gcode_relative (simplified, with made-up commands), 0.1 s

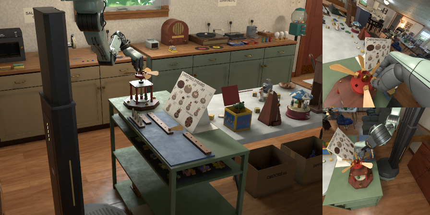R 558 428 1070, 16 0 -99, 42 -90 7, 0, tips 20 44 149, 22 69 150, 8 54 76, -13 52 67. Base. Camera -529 -1707 1772, 47 79 -38, 86 -51 1

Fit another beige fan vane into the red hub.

G91 G1 X-0.1 Y-0.1 Z-0.6 A0.0 B0.0 C0.0 S0.2
